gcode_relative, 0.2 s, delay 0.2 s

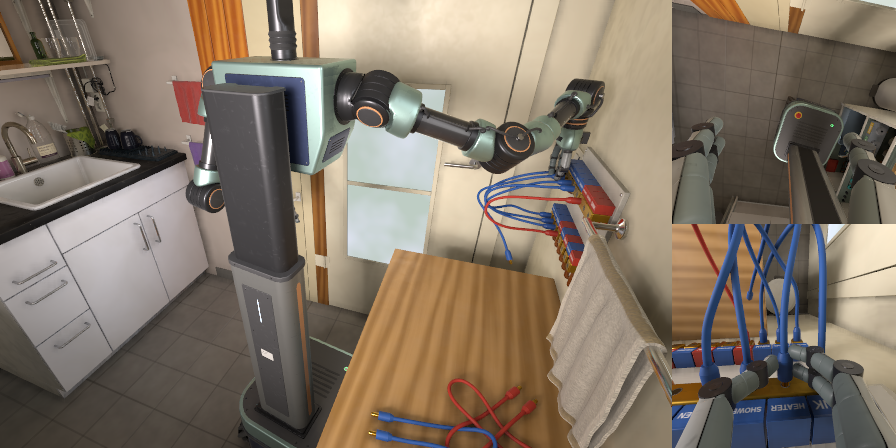R 469 -668 1122, 7 -1 -100, 98 17 7, 9, tips 0 -13 143, 12 12 146, -12 14 146. L 273 255 837, 0 0 -100, 25 -97 0, 126, tips 0 75 145, 12 -74 147, -12 -74 147. Base. Camera -683 -546 1523, 75 42 -51, 48 -88 -2

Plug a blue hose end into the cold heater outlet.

T1 G91 G1 X0.8 Y-6.6 Z1.3 A-0.5 B-0.2 C0.0 S0.0
T2 G91 G1 X-0.1 Y1.0 Z-0.3
M100 (base) -0.2 0.4 0.0
